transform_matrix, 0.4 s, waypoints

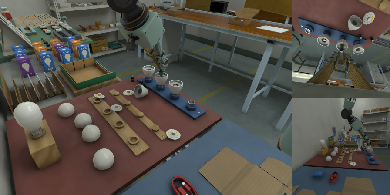R 345 -587 136, -58 -11 -81, 17 -98 1, 13. Base. Camera 813 -87 436, -51 -65 -57, -79 61 0
matrix: 0.793 0.174 -0.583 0.345 0.137 -0.985 -0.108 -0.587 -0.593 0.005 -0.805 0.136; gripper: 0.013
base: 0.000 0.000 0.000

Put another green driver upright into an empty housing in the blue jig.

matrix: 0.794 0.174 -0.582 0.344 0.137 -0.985 -0.108 -0.588 -0.592 0.005 -0.806 0.121; gripper: 0.009
